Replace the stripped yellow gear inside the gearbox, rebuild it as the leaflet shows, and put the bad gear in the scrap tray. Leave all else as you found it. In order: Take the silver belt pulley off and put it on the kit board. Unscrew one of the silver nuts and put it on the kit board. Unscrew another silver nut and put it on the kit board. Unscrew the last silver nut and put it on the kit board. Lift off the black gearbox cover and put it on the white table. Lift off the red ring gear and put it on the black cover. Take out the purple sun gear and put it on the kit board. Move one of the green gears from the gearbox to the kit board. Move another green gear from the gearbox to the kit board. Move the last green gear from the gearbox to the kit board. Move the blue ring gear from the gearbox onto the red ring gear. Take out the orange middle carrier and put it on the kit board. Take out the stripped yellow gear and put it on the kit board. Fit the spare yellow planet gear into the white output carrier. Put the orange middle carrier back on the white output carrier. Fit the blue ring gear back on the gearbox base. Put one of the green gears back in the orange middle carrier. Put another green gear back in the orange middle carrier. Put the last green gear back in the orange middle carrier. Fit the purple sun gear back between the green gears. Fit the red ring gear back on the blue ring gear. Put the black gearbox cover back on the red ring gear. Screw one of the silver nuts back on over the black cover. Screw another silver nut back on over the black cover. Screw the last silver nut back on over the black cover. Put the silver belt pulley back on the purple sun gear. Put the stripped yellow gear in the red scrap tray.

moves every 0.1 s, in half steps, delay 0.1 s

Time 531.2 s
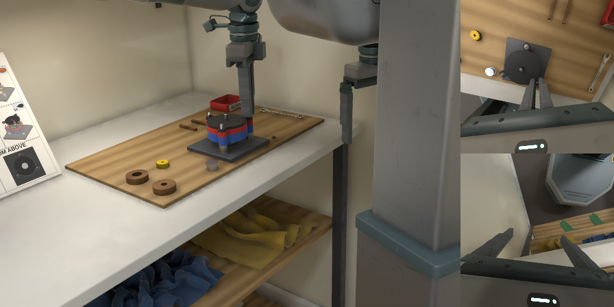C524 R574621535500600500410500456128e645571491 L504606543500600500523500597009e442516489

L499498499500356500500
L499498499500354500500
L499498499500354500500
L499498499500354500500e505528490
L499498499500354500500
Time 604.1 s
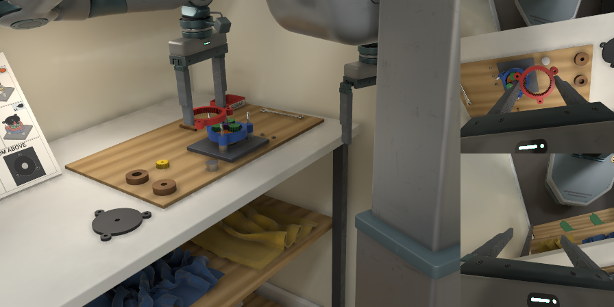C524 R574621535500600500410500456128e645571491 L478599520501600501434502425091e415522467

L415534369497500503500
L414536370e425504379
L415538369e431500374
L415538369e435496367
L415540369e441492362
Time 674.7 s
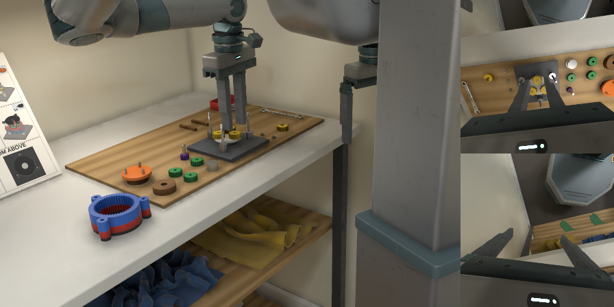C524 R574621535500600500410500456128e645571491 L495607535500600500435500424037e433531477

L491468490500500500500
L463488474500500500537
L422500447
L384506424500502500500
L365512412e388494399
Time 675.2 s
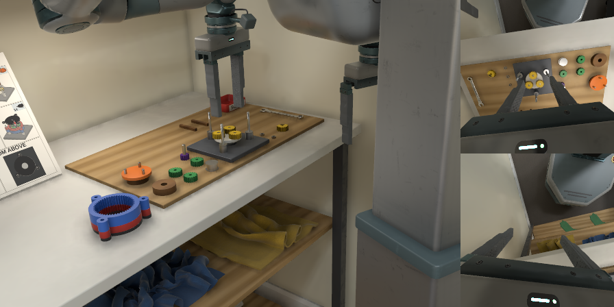C524 R574621535500600500410500456128e645571491 L490599532500600500434500424075e427527475

L364522410e393492392
L365534412
L369544414
L371548415
L382546421500502500500
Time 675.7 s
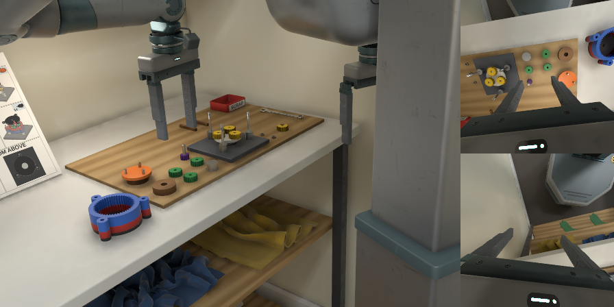C524 R574621535500600500410500456128e645571491 L462605514500600500434501425074e405526452

L400538435e452492412
L431526452
L463514474
L488504490499500501500
L497500497
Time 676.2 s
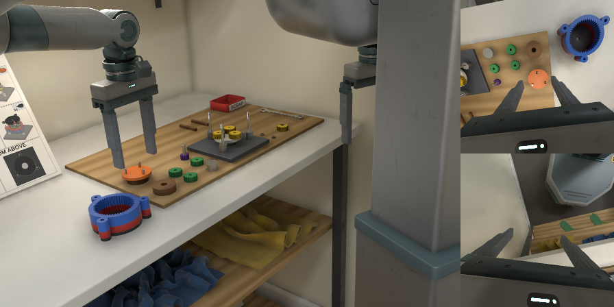C524 R574621535500600500410500456128e645571491 L443613502501600501433501426074e395526434

hold
hold
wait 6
L501498499
L503498500
hold
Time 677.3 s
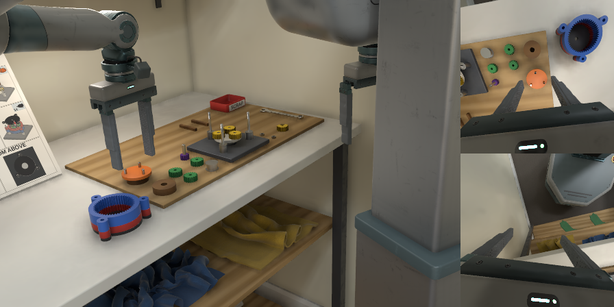C524 R574621535500600500410500456128e645571492 L443613501500600500433500426074e395526434

hold
hold
L501516499
L501532499
L501540499500502500500
L501536499
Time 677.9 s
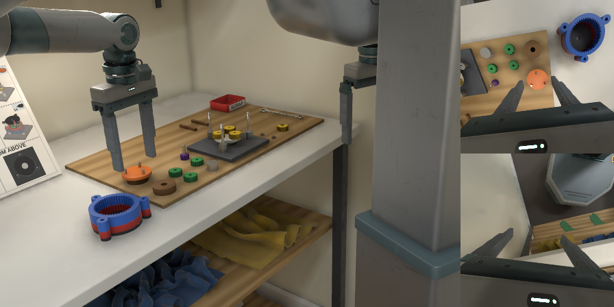C524 R574621535500600500410500456128e645571492 L443615502500600500433500426074e395527434

L501522499
L501510499
hold
hold
L500498497500500500484
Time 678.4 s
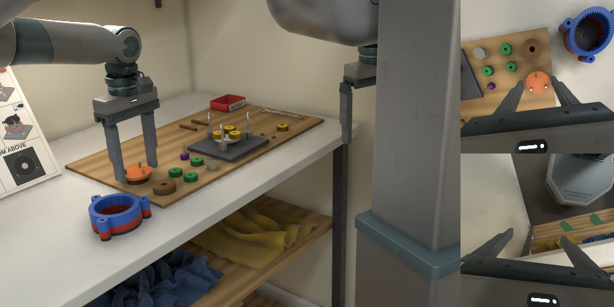C524 R574621535500600500410500456128e645571492 L443620502500600500432500426074e397529434

hold
hold
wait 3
L501470499
L504444502
L518436514
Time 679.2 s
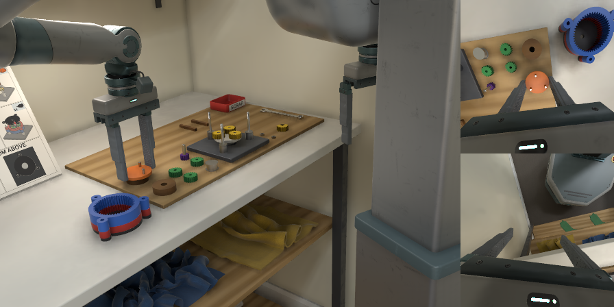C524 R574621535500600500410500456128e645571492 L443619502500600500432500426062e396529434

L536450527
L567456550500498500500e532492574
L593452569e549494598
L612444584e564492615
L618444587e575494618
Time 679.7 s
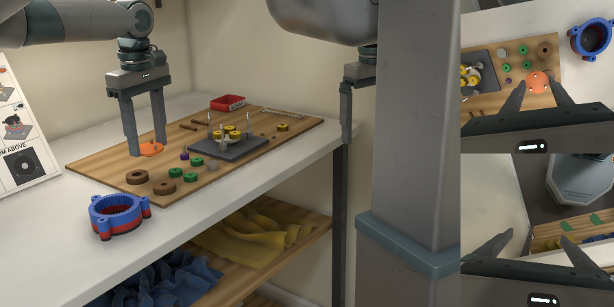C524 R574621535500600500410500456128e645571492 L452608509500600500433500426062e399526444

L616446589500498500500e581492615
L618452587e589492611
L619466592e599494608
L618482587e606500598
L597496574503498500500e593500578
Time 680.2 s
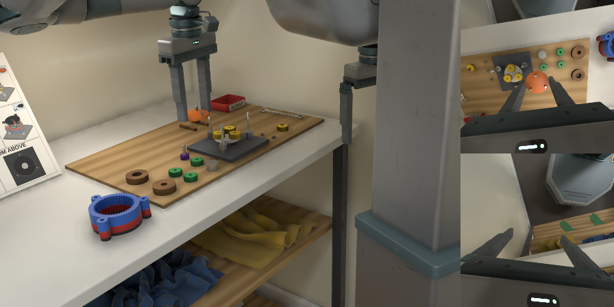C524 R574621535500600500410500456128e645571492 L477598528500600499434499425062e417524468

L573502553e571504551
L538504527
L517504509
L503516500
L499534499
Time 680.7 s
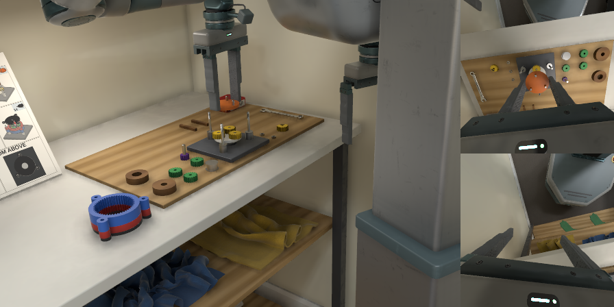C524 R574621535500600500410500456128e645571491 L491598539500600500434500424062e431524479

L499554499
L499560499
L500546497
hold
hold
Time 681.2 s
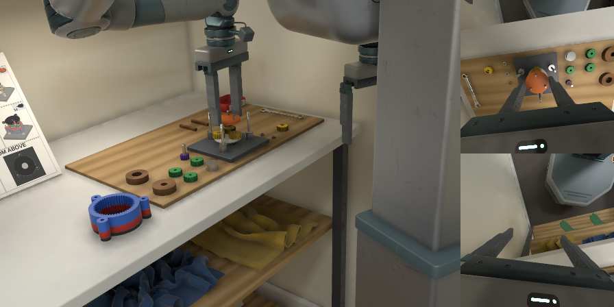C524 R574621535500600500410500456128e645571491 L491608539500600500434500424062e433530478

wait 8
L497498497
hold
hold
L499500496
L500504497500502500500
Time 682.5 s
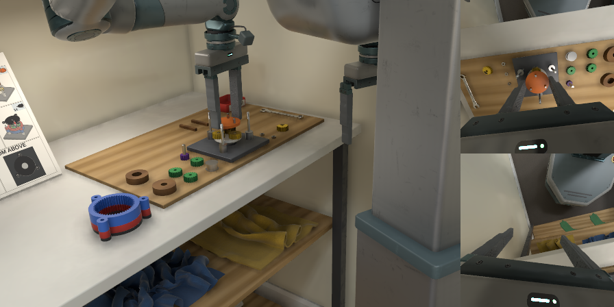C524 R574621535500600500410500456128e645571491 L491609539500600500434500424062e433530477

L499508499500504500500
L499512499
L499512499
L500512497
L500510497
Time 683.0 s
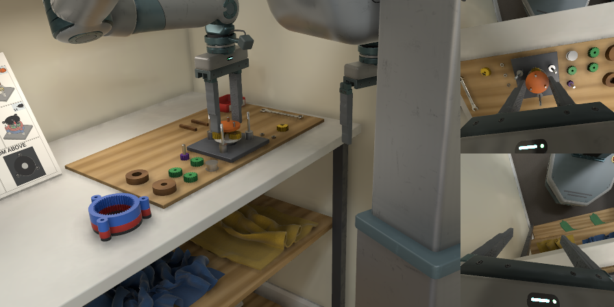C524 R574621535500600500410500456128e645571491 L491611539500600500433500426062e433531477

L500510497
L500508497
hold
hold
hold
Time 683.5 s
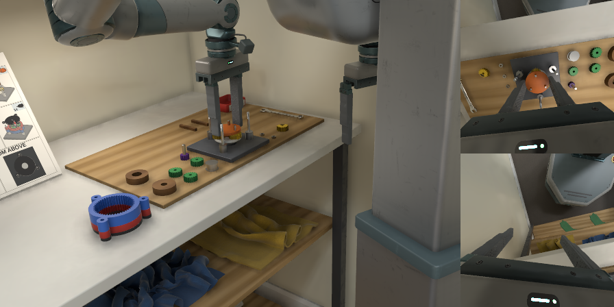C524 R574621535500600500410500456128e645571491 L491613539500600500433500426062e434532477

L499500499500500500515
L499500499500500500512
hold
hold
L499474496
L499434496e484466509
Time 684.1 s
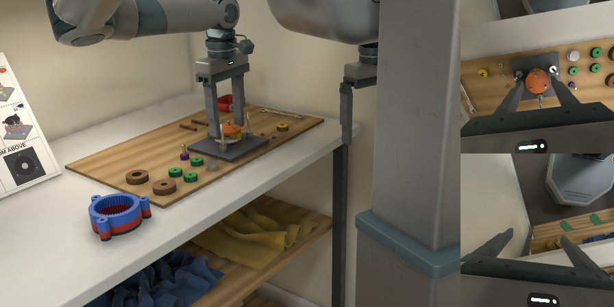C524 R574621535500600500410500456128e645571491 L491613539500600500433500426074e434533477

L499412499e481454512
L499420499e484458512
L489452483e479476498
L471478456
L450494424500498500528
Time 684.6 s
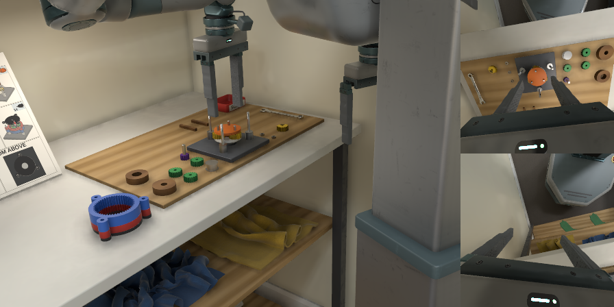C524 R574621535500600500410500456128e645571491 L491600539500600500433500426074e431526478

L430502394
L419506376
L412510369e400502394
L414514367
L414520370
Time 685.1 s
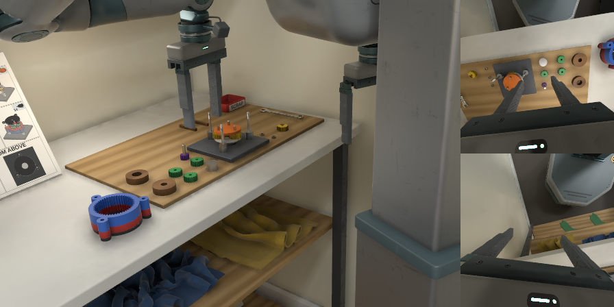C524 R574621535500600500410500456128e645571491 L477601518500600501434501425074e413527462

L414526367
L414530367497498500500
L414528370e432488367
L414528370
L415528372
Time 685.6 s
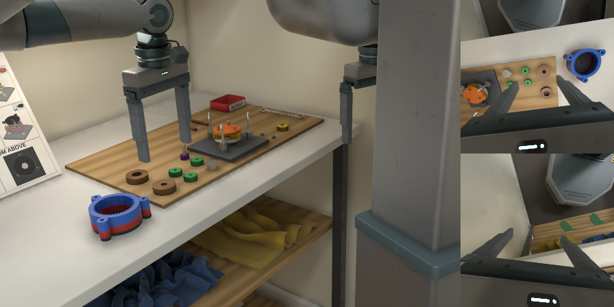C524 R574621535500600500410500456128e645571491 L459606491500600501434500425102e396527435

L417528370
L425524382
L436520401
L455514430
L475508461
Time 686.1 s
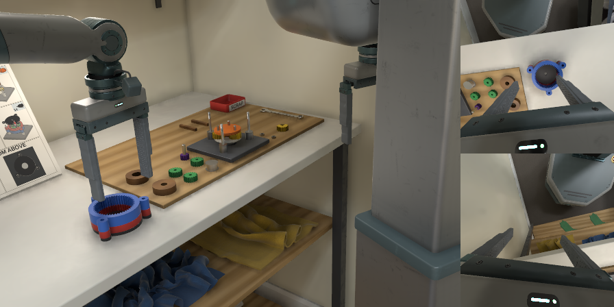C524 R574621535500600500410500456128e645571491 L442611466500600500434500425102e386522406

hold
hold
hold
hold
hold
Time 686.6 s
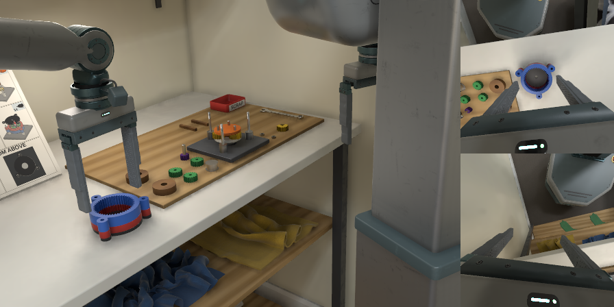C524 R574621535500600500410500456128e645571492 L439613461500600500434500425102e385520400

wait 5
L503498500
hold
hold
hold
hold
L503516500
L503532500e504512510
